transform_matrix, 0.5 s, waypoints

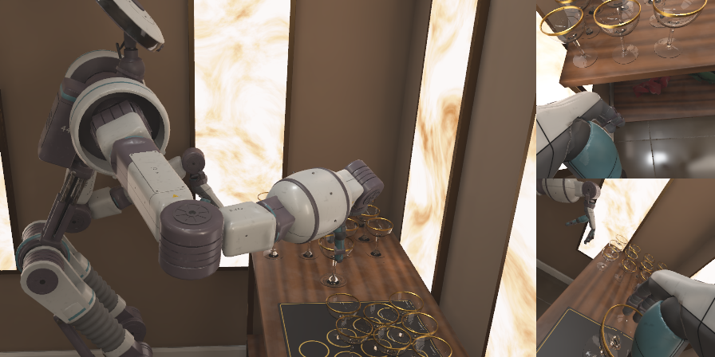R 564 -421 992, 1 0 -100, 31 95 1, 72, tips 22 11 153, 30 104 154, 6 103 154. L 365 209 747, -42 -26 -87, -89 -8 46, 119, tips 21 14 152, 30 -130 154, 6 -130 154. Base. Camera -86 -1654 1732, 32 87 -38, 94 -33 4
right matrix: -0.952 0.305 0.013 0.564 0.305 0.952 0.001 -0.421 -0.012 0.005 -1.000 0.992; gripper: 0.072; thumb: 0.022 0.011 0.153; index: 0.030 0.104 0.154; middle: 0.006 0.103 0.154
left matrix: 0.189 -0.886 -0.424 0.365 -0.961 -0.079 -0.264 0.209 0.201 0.457 -0.866 0.747; gripper: 0.119; thumb: 0.021 0.014 0.152; index: 0.030 -0.130 0.154; middle: 0.006 -0.130 0.154
base: 0.000 0.000 0.000

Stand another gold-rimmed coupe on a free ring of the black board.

right matrix: -0.993 0.115 -0.003 0.484 0.115 0.993 0.006 -0.482 0.004 0.006 -1.000 0.967; gripper: 0.058; thumb: 0.022 0.022 0.153; index: 0.030 0.097 0.154; middle: 0.006 0.099 0.154
left matrix: 0.189 -0.886 -0.424 0.365 -0.962 -0.079 -0.263 0.209 0.199 0.457 -0.867 0.747
